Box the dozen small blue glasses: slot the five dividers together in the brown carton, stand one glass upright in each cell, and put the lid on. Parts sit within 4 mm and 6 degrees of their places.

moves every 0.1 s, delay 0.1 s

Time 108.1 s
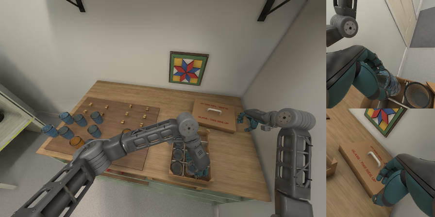C550 R606635337500600500483500599034t515522624i523571625m506571625r490541567e594626236 L535646291500600500442500581046t516485624i525425625m506423625r490457556e440613288

L500527500e498507496
L500523500
L500517501
L500512500
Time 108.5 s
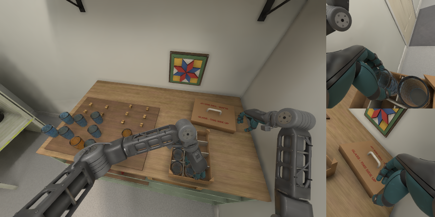C550 R606635337500600500483500599034t515522624i523571625m506571625r490541567e594626236 L535656291500600500442500581046t516485624i525425625m506423625r490457556e440616287

L500506500m500508497
L500502500
hold
hold
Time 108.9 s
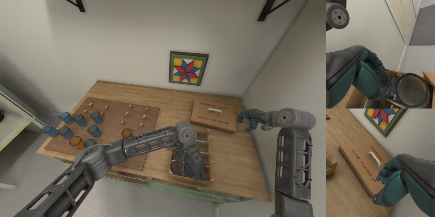C550 R606635337500600500483500599034t515522624i523571625m506571625r490541567e594626236 L535658291500600500442500581046t516485624i525425625m506424625r490457556e440617286

L500501500t500493499i499503499m500504499
Lt500499500i500500501m500500501
L500501500t500502500i500498500m500498500
Lt500504500i500496500m500496500
Lt500510500i500487500m500490500r500501502
